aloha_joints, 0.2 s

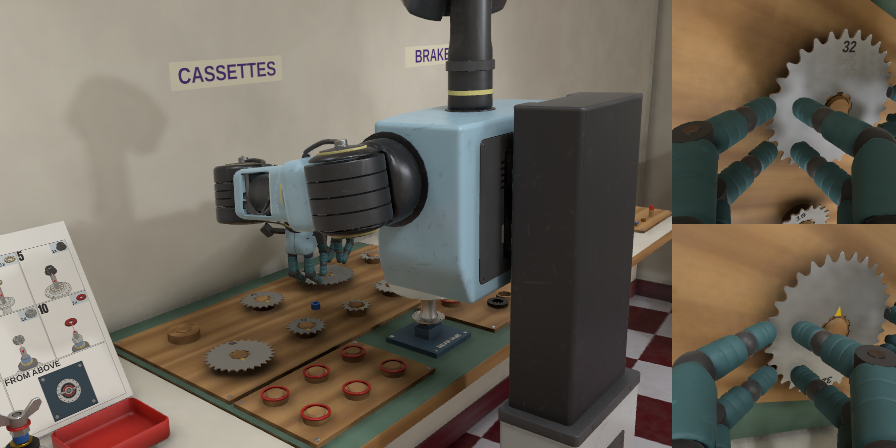R joints 83 36 -99 47 117 -81 -104, 586 -271 40, -14 37 -92, -32 86 40, 9, tips 19 -13 131, 19 13 131, -19 12 131, -19 -13 131. L joints 81 -7 -98 54 -90 57 -9, 546 -156 39, 13 -36 -92, 32 -87 38, 10, tips 19 13 131, 19 -13 131, -19 -12 131, -19 13 131. Torso joints 720. Base. Camera -440 827 530, 66 -71 -27, -74 -67 -4
[1.421, -0.124, -1.712, 0.942, -1.571, 0.987, -0.161, 0.09, 0.019, 0.013, 0.131, 0.019, -0.013, 0.131, -0.019, -0.012, 0.131, -0.019, 0.013, 0.131, 1.448, 0.636, -1.720, 0.819, 2.051, -1.418, -1.821, 0.08, 0.019, -0.013, 0.131, 0.019, 0.013, 0.131, -0.019, 0.012, 0.131, -0.019, -0.013, 0.131, 0.720, 0.000, 0.000, 0.000]

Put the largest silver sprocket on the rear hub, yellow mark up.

[1.408, -0.140, -1.716, 0.915, -1.574, 0.977, -0.170, 0.09, 0.019, 0.013, 0.131, 0.019, -0.013, 0.131, -0.019, -0.013, 0.131, -0.019, 0.013, 0.131, 1.438, 0.645, -1.719, 0.844, 2.041, -1.393, -1.813, 0.09, 0.019, -0.013, 0.131, 0.019, 0.014, 0.131, -0.019, 0.013, 0.131, -0.019, -0.013, 0.131, 0.720, 0.000, 0.000, 0.000]
